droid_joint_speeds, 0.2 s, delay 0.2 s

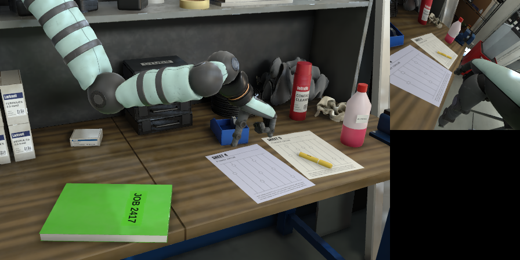R joints 45 26 88 -80 -65 41, 487 -247 182, 0 0 -100, 100 0 0, 72, tips 15 -12 123, 26 105 125, 5 44 75, -11 40 66, -27 38 59. Torso joints 456. Base. Camera -44 -1030 641, 38 82 -42, 91 -41 1

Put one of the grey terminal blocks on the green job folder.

[-0.14, -0.04, -0.05, 0.08, 0.16, -0.29, 0.35, 0.000, 0.034, 0.005, -0.005, -0.035, 0.006, 0.000, 0.000, 0.000, 0.000, 0.000, 0.000, 0.000, 0.000, 0.000, 0.000, 0.000, 0.000, 0.00]
